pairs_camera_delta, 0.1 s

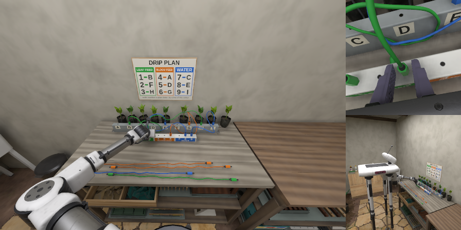R -166 132 819, 1 18 98, 100 1 -2, 27. Base. Head 0 34. Camera 1435, 0 -82 -57

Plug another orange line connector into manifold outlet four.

position x=+0 y=-5 z=-13 | base forward=+0 left=+0 turn_left=+0.0 | head pan=+0.1 tilt=+0.1
